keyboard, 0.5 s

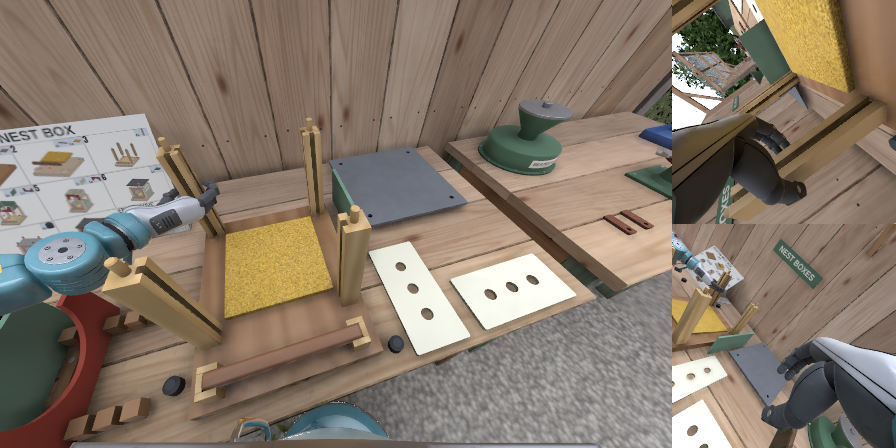R 401 124 202, -14 97 20, -55 -25 80, 51, tips 15 14 124, 24 79 126, 6 80 125. L -310 316 380, -27 16 95, -96 -1 -27, 50, tips 15 -14 124, 24 -79 126, 6 -80 125. Base. Head 0 48. Camera 494, 0 74 67, 100 0 0

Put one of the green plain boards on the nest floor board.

L> d9 r23 s30 x11 thumb 0 -8 0 index 0 5 0 middle 0 5 0
